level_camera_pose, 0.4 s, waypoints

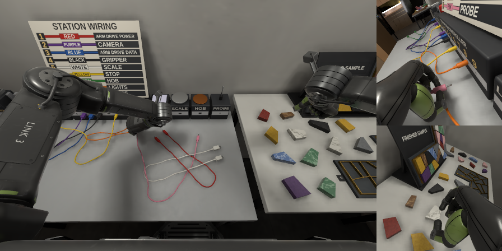R 419 390 383, -4 94 34, 100 1 9, 11, tips 17 28 106, 18 65 108, 7 43 74, -10 40 66, -22 39 59. L -234 554 424, -20 95 25, 98 19 7, 1, tips 18 -35 105, 19 -56 107, 7 -45 63, -10 -42 56, -22 -41 51. Base. Head 0 51. Camera 1414, 0 78 62, 100 0 0
R605598346496594534600501509011t500500500i500500500m500500500r500500500l500500500 L441638356480595525598519507001t500500500i500500500m500500500r500500500l500500500 B500500500 E500500

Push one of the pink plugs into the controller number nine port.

R605598346497594534600500508010t500501500i501500500r500500499l501500499 L441638361480595525598519508000t502485492i503515491r501500500l501501501
